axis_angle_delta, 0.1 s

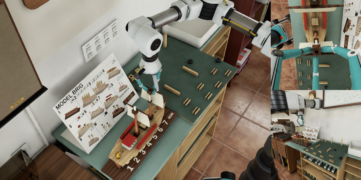R 545 -95 1134, -1 -6 -100, 57 -82 4, 22, tips 0 -16 200, 16 10 200, -15 8 199. Base. Camera 366 709 2112, 19 -62 -76, -97 -23 -6

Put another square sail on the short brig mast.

position: 0.2 0.5 -0.1; rotation: -0.94 0.27 -0.21 3.5; gripper: 2.0; thumb: 0.0 0.2 -0.1; index: -0.1 -0.1 0.0; middle: 0.0 0.0 0.0
base: 0.0 0.0 0.0
